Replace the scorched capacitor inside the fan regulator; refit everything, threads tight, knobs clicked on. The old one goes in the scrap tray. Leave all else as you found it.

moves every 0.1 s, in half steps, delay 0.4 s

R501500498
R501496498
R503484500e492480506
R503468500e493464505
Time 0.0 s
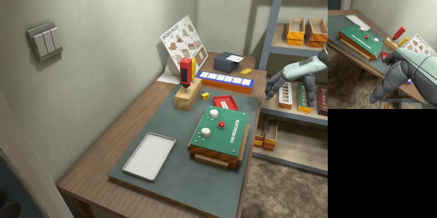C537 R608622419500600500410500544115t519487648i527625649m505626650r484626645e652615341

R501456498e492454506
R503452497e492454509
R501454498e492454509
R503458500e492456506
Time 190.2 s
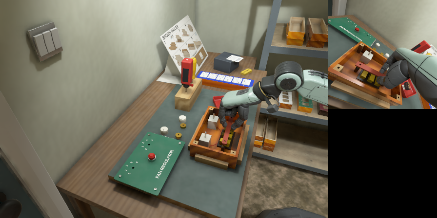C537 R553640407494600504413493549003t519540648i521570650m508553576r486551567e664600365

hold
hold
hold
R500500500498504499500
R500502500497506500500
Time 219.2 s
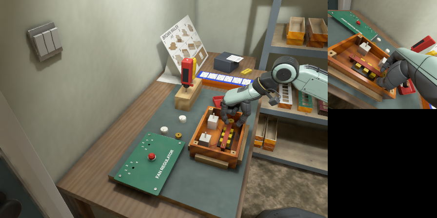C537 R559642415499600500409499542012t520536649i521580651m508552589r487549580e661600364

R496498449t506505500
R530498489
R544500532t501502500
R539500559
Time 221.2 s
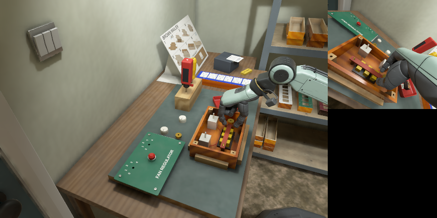C537 R557642413500600501409500542011t520535649i521577650m508552589r487549580e661600364

R491500492502468501500
R500498500500468500500i500501500
R499498502500472500500i500501500
R499500502499482502500
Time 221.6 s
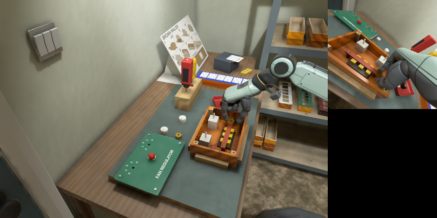C537 R559642419500600500405500532011t520535649i521578650m508552589r487549580e658600365

hold
R500500500
hold
Rt500503499i500499500
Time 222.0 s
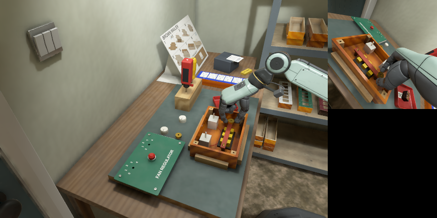C537 R557642418500600501400500509012t519534649i521577650m508552589r487549580e654601367

Rt500506500i500496501
Rt500502500i500496500
Rt500499500i500495500
Rt501505498i501495498
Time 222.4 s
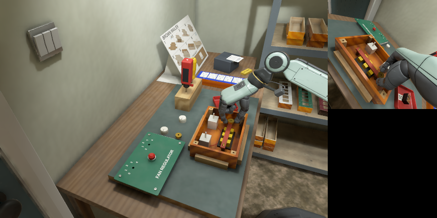C537 R557642418499600500400499506012t519534649i521577650m508552589r487549580e654601367

Rt501511497i501491497m500500497r500500497
R500500500500502500500m500499496r500500496
R500500500500516500500i501492498
R500500500500530500500m500500496r500500497
R501498498500536500500t502510498m500500496r500500497
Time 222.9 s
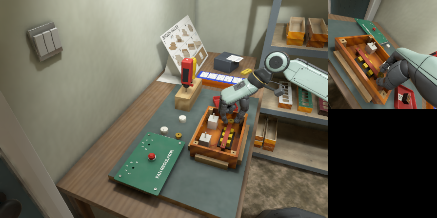C537 R557642418499600500400499506009t519535649i521574651m508552589r487549580e654601367

R502500501500536500500m500500496r500500497
R502500501500536500500m500500496r500501497
R500500500501536498500t505511497i501491497m500500496r500501497
R500500500501534498500t506513497i502489497m500500496r500501497
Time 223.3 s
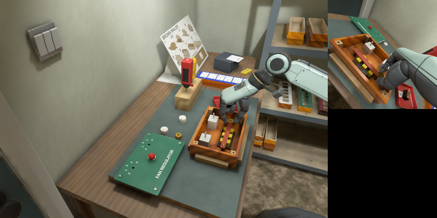C537 R557642418499600500402499518008t518536648i521574650m508552585r487549575e656600366

R502500501500532500500t506514496i501488496m500501497r500501497
R502500501500530500500r500501497
R500500500500526500500t507514497m500502498r500501498
R500500500500516500500r500501499
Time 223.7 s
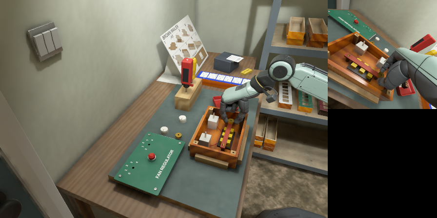C537 R557642418500600500410500544008t516536648i521574650m508552580r487550571e659600365

hold
hold
hold
Rt504510498i501491498
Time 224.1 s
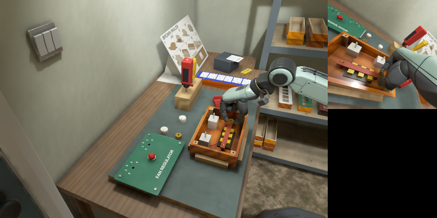C537 R557642418500600500421500562009t516536648i521574650m509553577r486551568e660600365

Rt501503499i500497499
Rt500499500i500500499
Ri500501500
Rt501499500
Rt501499500
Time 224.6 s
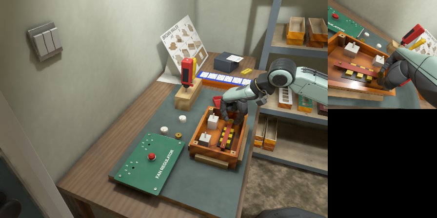C537 R558642418500600500424500565009t518536649i521574650m509554576r486551567e660600366

Rt501497500i500502500
Rt501496500i499505499m500498503r500499503
Rt501497500i499505499m500499505r500497507
Rt501499500m499499509r500497508
Rt501500500i500501501m499499509r500498507
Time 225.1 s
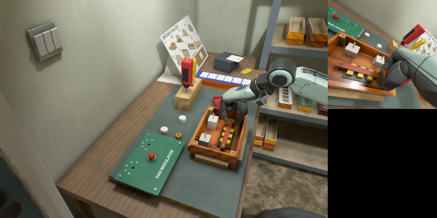C537 R557642418500600500424500565012t517534649i521577650m509554576r486551567e660600366

Rm500498505r500500505
R500494500i500499500m500499504
R500470500m500500503r500500502
R497446500m500501502
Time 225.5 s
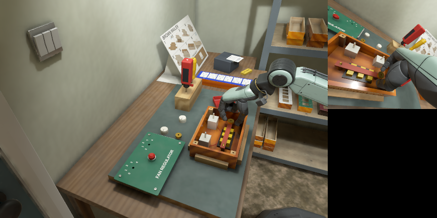C537 R557642418500600500424500565017t518531649i520582649m508553581r487549574e660600366

R479442497500496500500m500501501r500500501
R455454494500490500500m500501501
R428474492501484498500
R407492489498480499500
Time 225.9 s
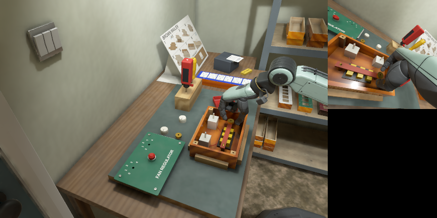C537 R557640418500600500424500565016t519531649i520582650m508551588r487548579e660600366

R395500487500476500500
R395502487500476500500
R398510490499480502500
R402520495500486503500
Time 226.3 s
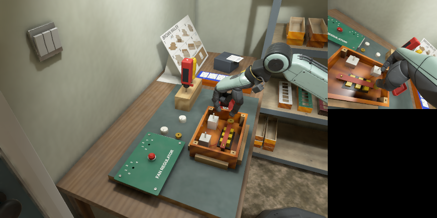C537 R548630416500600501420499560017t519531649i520582650m508552589r487548580e650601370

R409536502500492503500
R418546507
R434544507
R454532505
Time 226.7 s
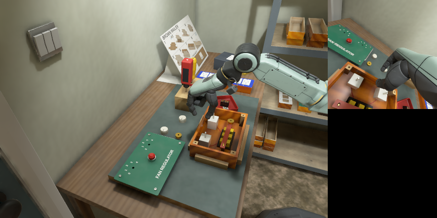C537 R525631414501600500411501545017t519531649i520582650m508552589r487548580e631599377

R476518503
hold
hold
hold
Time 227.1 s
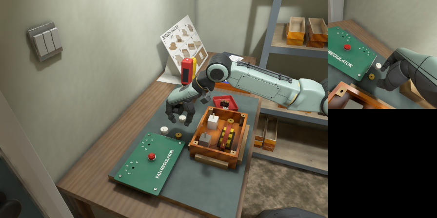C537 R507639415501600500409501542017t519531649i520582650m508552589r487548580e617595381

hold
hold
R510524488
R517544477501500498500
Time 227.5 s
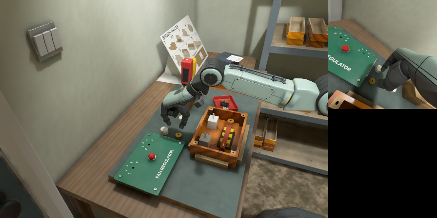C537 R503641415500600500409500542017t519531649i520582650m508552589r487548580e615594381

R513548482
R505540494500500500500
R503524500
hold
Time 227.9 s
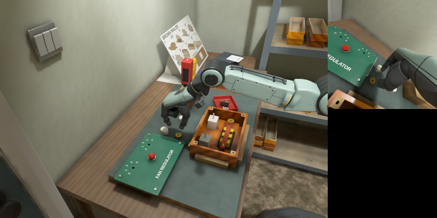C537 R504644414500600500409500542017t519531649i520582650m508552589r487548580e616594381

R500500500
hold
Rt501502500
Rt500505500i500496500
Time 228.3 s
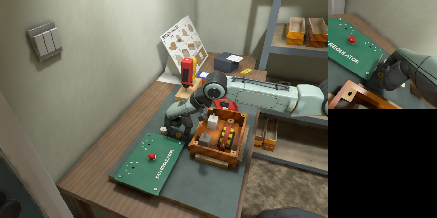C537 R506652412500600500409500542017t519531649i520582650m508552589r487548580e618595380

hold
Rt500505500i500496500
Rt500505500i500495500
Rt500505500
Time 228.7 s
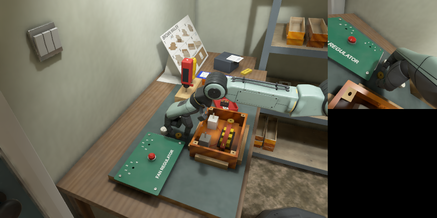C537 R506652412500600500409500542017t519531649i520582650m508552589r487548580e618595380

Rt500505500i500495500
Rt501503499i501495499
Rt501510497i502489497m500500497r500500497
Rt502516494i503483494m500500496r500500496
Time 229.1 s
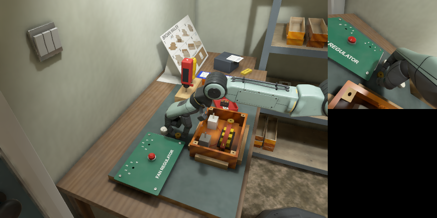C537 R506652412500600500409500542009t519537649i520578650m508552589r487548580e618595380

R500496500t502517494i503482494
R504468498t502518494i503482494m500500496r500500497
R507434495m500500496r500500497
R514410493m500500496r500500497
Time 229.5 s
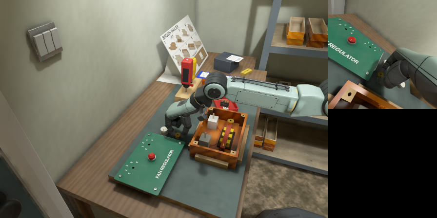C537 R506652412500600500409500542007t519538649i521576650m508552589r487548579e618595380

R524408487m500500496r500501497
R550434469m500500496r500501497
R576466454
R589488447m500501497r500501497
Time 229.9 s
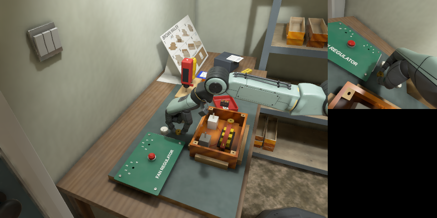C537 R507645411500600500409500542006t519539648i522575650m508552583r487548574e619595379

R592496444
R592500444
R587504448m500501499r500501498
R569516456
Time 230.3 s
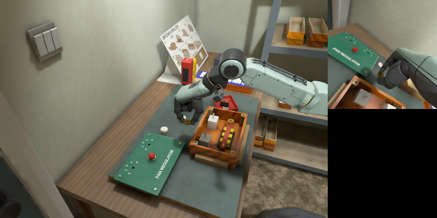C537 R517630405500600501409499542006t519539648i522575650m508552578r487549571e627598376

R550528469
R527540484
R510544495
R501530498498500499500
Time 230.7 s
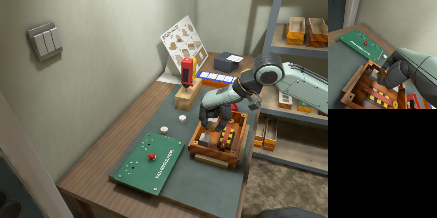C537 R537630393499600501409499542006t519539648i522575650m508554576r486551568e647601371

hold
hold
hold
hold
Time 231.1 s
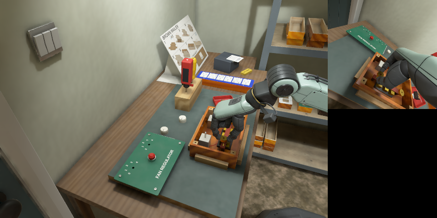C537 R544638389500600501409500542007t519539648i522575650m508554576r486551567e656601370

hold
hold
R503500500
hold
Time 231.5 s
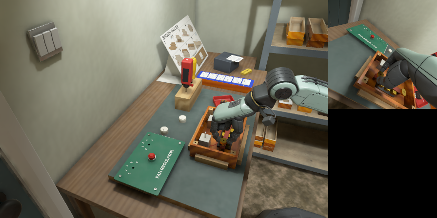C537 R544639389500600500409500542007t519539648i522575650m508554576r486551567e657601370

hold
Rt503518495r500501500
R498502499
R500504500
R500504500
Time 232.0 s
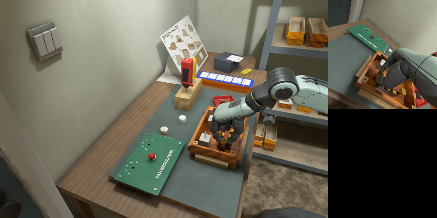C537 R544639389500600500409500542007t519539648i522575650m508554576r486551567e657601370

R500504500
R500504500
hold
hold
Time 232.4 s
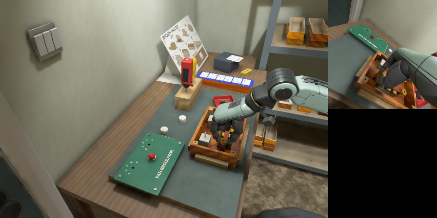C537 R544639389500600500409500542007t520539649i522575650m508554576r486552567e657601370

hold
R500502500
R500504500500502500500
R500504500500514500500
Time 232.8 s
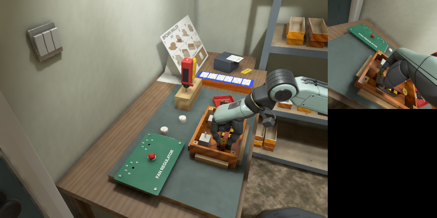C537 R544640389500600500409500542007t520539649i522575650m508554576r486552567e657600370

R500504500502526501500
R500502500502532501500
R500500500500532500500
R500500500500520500500
hold
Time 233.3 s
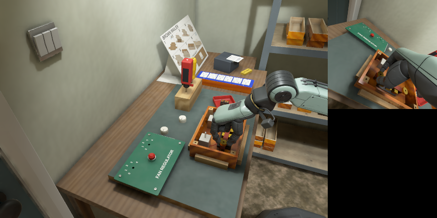C537 R544641389500600500411500546007t520539649i522575650m508554576r486552567e657601370

hold
Rt503514496i501487496
Rt501505499i500496499
Rt500499500i500501500
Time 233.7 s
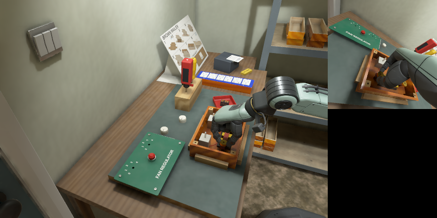C537 R544641389500600500423500564007t519539649i522575650m508554576r486552567e655601370

hold
Rt500499500
Ri500501500
R500500500500498500500t500499500
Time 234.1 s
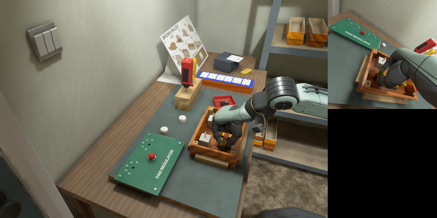C537 R544641389500600500423499564007t520538649i521575650m508554576r486552567e655601370

R499502504500486500500
R498502512500472500500
R496502520498466499500i500499500
R489500519500468500500i500498500
R474500481500482500500t500503499
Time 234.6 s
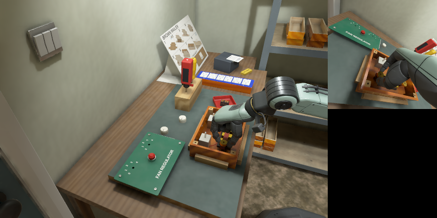C537 R544641389500600500422500562011t519536649i521578650m508554576r486552567e655601370

R468500442t500505499
R493498449t505508499
R530498486t504510498
R547500534499500502500t502501500i500501500m500501504r500498505
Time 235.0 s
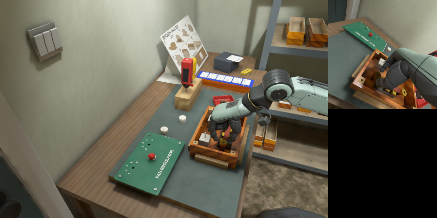C537 R543642392500600500410500543015t518531650i521577650m508554576r486552567e656601370

R539500565t500498500m500498508r500498506
R505502549i499498499m500500507r500499506
R468502510t499498500i499497499r500499505
R450500463m500500503r500499505
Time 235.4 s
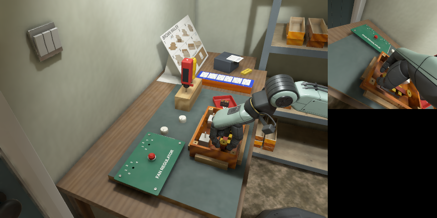C537 R544642385500600500409500542008t520538648i521577650m508554576r486552567e657601370

R461500435m500500503r500499504
R496498449t507506500r500499503
R532498487t505508499m500500502
R547500534t501502500m499500502
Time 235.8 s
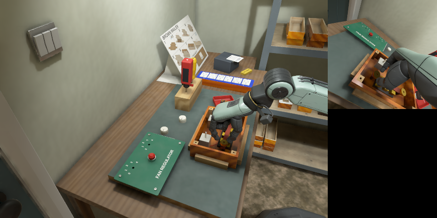C537 R543642392500600500409500542014t517533649i521577650m508554583r487550575e657601369

R537500565r500500501
R503502549t499499500m500499502
R467500511
R454500464
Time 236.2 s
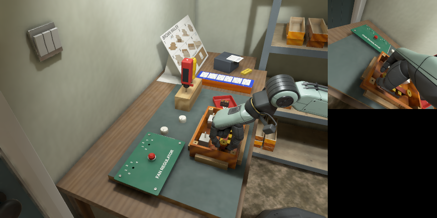C537 R544642385500600500409500542011t520535649i520578650m508553587r487548579e657601370

R463500435m500500501
R496498449t506506500
R530498489t505508499
R546500536t501502500
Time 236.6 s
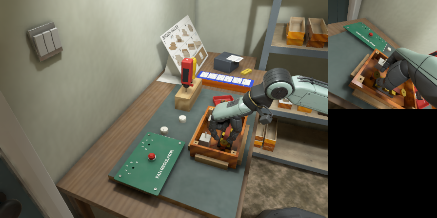C537 R543642392500600500409500542014t517532649i521578650m508552589r487548580e657601369

R538500564
R504502548
R467500511
R452500464
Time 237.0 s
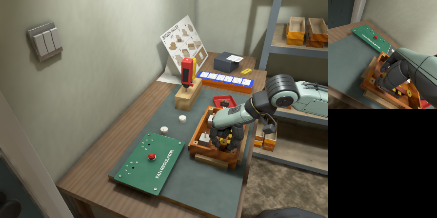C537 R544642385500600500409500542011t520536649i521578650m508552590r487548580e657601370

R462500434
R496498449
R530498489t505507499
R546500536t501502499
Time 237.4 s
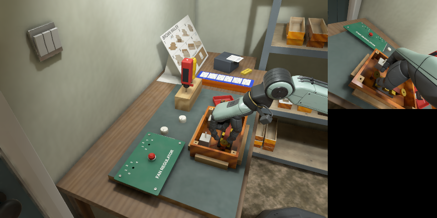C537 R543642392500600500409500542013t517533649i521577650m508553590r487548580e657601369

R538500564
R504502548t499499500
R467502511
R453500466
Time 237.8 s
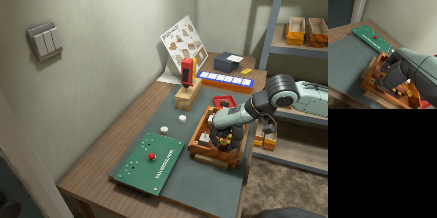C537 R544642385500600500409500542011t520535649i521578650m508553590r487548580e657601370

R463498435
R496498449t506506499
R529498488t505508499
R547500534t501502500
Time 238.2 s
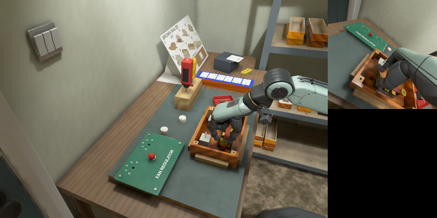C537 R543642392500600500409500542014t517532649i521577650m508553590r487548580e657601369

R542500565
R525502550i500497500
hold
hold
